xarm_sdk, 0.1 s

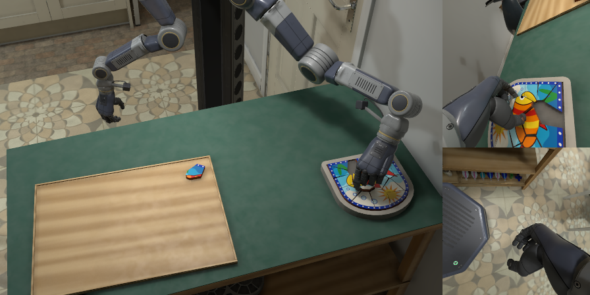R 171 -294 544, -56 0 -83, 83 0 -56, 32, tips 15 23 124, 21 70 125, 4 70 125, -12 70 122, -28 73 109. L 324 695 862, 0 0 -100, -98 17 0, 25, tips 15 -19 125, 15 -73 126, 6 -44 67, -10 -42 60, -22 -40 54. Base. Camera 1293 812 1984, -59 -34 -74, -48 87 -2
right.set_servo_cartesian([171.2, -294.2, 544.5, -145.7, 0.2, 89.9])
right.set_gripper_position(279)
right.move_thumb(15.0, 23.3, 124.2)
right.move_index(20.9, 69.9, 125.5)
right.move_middle(4.1, 69.7, 125.4)
right.move_ring(-12.4, 70.1, 121.8)
right.move_little(-27.6, 72.6, 109.4)
left.set_servo_cartesian([323.8, 695.1, 862.0, 180.0, 0.0, -100.0])
left.set_gripper_position(218)
left.move_thumb(14.7, -18.8, 124.8)
left.move_index(14.9, -72.8, 125.6)
left.move_middle(6.2, -43.9, 67.0)
left.move_ring(-10.2, -41.8, 59.6)
left.move_little(-21.6, -40.5, 53.6)
base.move(0.0, 0.0, 0.0)

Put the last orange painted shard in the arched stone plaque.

right.set_servo_cartesian([171.2, -294.3, 544.4, -145.8, 0.2, 89.9])
right.move_thumb(15.0, 22.7, 124.4)
right.move_index(20.9, 70.0, 125.5)
right.move_ring(-12.5, 70.0, 121.8)
right.move_little(-27.5, 72.5, 109.4)
left.set_servo_cartesian([323.8, 695.5, 862.0, 180.0, 0.0, -100.0])
left.set_gripper_position(191)
left.move_thumb(14.7, -19.8, 124.8)
left.move_index(14.9, -71.9, 125.6)
left.move_middle(6.2, -43.9, 67.1)
left.move_ring(-10.3, -41.8, 59.8)
left.move_little(-21.2, -40.4, 53.5)
base.move(0.1, -0.1, 0.0)
